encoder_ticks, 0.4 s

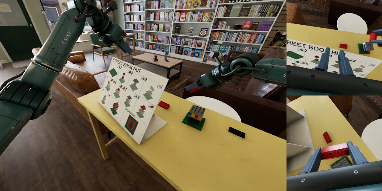R joints 112 55 -110 95 -83 42 9, 606 -224 188, 60 38 -71, 53 -85 -1, 63. L joints 87 16 -36 67 -114 91 -7, 640 84 341, 50 -50 -71, -72 -70 -1, 22. Torso joints 265. Base. Camera 118 2 453, 84 2 -55, 3 -100 0
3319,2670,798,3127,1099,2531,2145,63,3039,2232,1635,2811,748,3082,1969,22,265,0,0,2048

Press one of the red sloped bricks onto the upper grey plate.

3210,2764,862,3113,1291,2555,1752,53,3039,2232,1635,2811,747,3082,1969,22,265,0,0,2048
